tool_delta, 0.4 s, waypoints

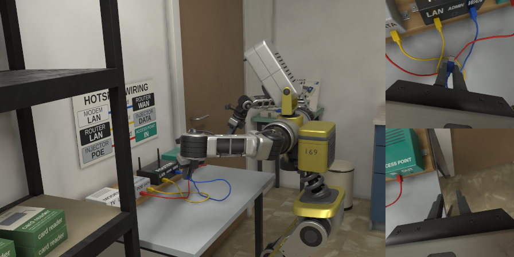R 165 527 1991, -39 89 23, 50 0 87, 31. L -54 579 1578, -20 90 39, 88 0 47, 15. Base. Camera 1476, -1 23 97, 100 5 0

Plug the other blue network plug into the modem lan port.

R500500500 L464353484516501469485 B500500500
